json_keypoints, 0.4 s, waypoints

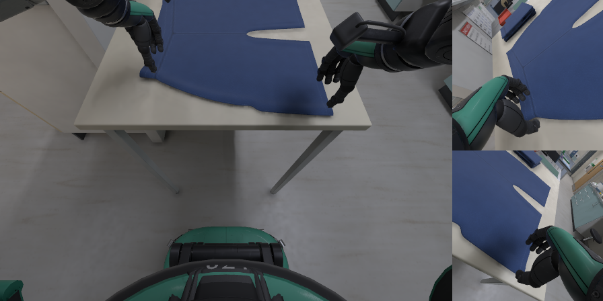R 459 -215 66, 0 0 -100, 100 0 0, 54, tips 15 15 124, 21 88 125, 4 79 125, -12 80 122, -28 82 110. L 561 167 67, 0 1 -100, -100 0 0, 52, tips 15 -15 125, 21 -85 125, 4 -79 125, -12 -80 122, -28 -82 109. Base. Head 0 50. Camera 175 0 355, 44 0 -90, 0 -100 0
{"right": {"points": [459.9, -215.1, 186.0, 422.6, -215.0, 66.1, 496.3, -215.1, 65.8], "thumb": [14.9, 14.9, 124.4], "index": [20.7, 87.9, 125.2], "middle": [4.1, 79.3, 125.1], "ring": [-12.2, 80.0, 121.6], "little": [-27.5, 81.9, 109.5]}, "left": {"points": [561.6, 166.3, 187.1, 525.0, 167.4, 67.3, 597.1, 167.3, 67.0], "thumb": [15.3, -14.8, 124.6], "index": [20.6, -84.7, 125.1], "middle": [4.3, -79.1, 125.1], "ring": [-12.2, -79.7, 121.6], "little": [-27.8, -81.7, 109.2]}, "base": [0.0, 0.0, 0.000], "head": [0.000, 0.872]}

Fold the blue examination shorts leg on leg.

{"right": {"points": [459.2, -215.0, 177.1, 430.8, -215.0, 57.2, 486.8, -215.0, 57.0], "thumb": [14.9, 14.2, 124.3], "index": [20.7, 79.0, 125.4], "middle": [4.2, 79.9, 125.0], "ring": [-12.3, 79.7, 121.6]}, "left": {"points": [562.0, 166.3, 179.3, 526.8, 167.5, 59.5, 596.1, 167.4, 59.2], "thumb": [15.4, -13.9, 123.9], "index": [20.6, -79.5, 125.5], "middle": [4.3, -79.6, 125.1], "ring": [-12.2, -79.5, 121.5]}, "head": [0.001, 0.870]}
